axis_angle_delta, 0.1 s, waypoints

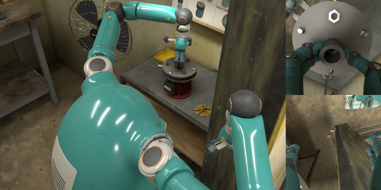R 182 -344 301, 0 0 -100, 0 100 0, 126, tips 0 -75 146, 12 74 147, -12 74 147. L 479 257 182, -1 1 -100, 74 67 0, 32, tips 0 24 145, 12 -26 146, -12 -25 146. Base. Camera -272 -660 1024, 38 64 -66, 85 -53 -3

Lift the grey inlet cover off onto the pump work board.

right position: 0.0 0.0 0.0
left position: 0.0 0.0 0.1; rotation: -0.95 0.31 0.05 0.5; gripper: 1.7; thumb: 0.0 -3.6 -1.9; index: 0.0 3.1 -1.2; middle: 0.0 3.0 -1.2
base: 0.0 0.1 0.0
